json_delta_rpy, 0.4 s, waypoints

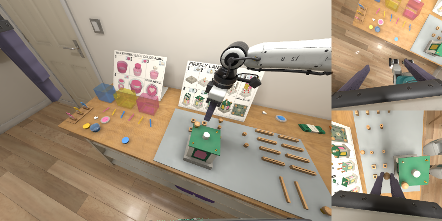R 475 -209 168, 1 0 -100, -82 58 -1, 24. L 331 290 403, 0 0 -100, 18 -98 0, 128. Base. Camera 151 -3 542, 70 -3 -72, -4 -100 0

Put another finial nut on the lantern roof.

{"right": {"position": {"x": -57.3, "y": 3.7, "z": 28.9}, "rotation": {"roll": -0.2, "pitch": 0.6, "yaw": 41.6}, "grip": 0.12}, "left": {"position": {"x": 0.1, "y": 0.0, "z": 0.2}, "rotation": {"roll": 0.0, "pitch": -0.1, "yaw": 0.0}}}
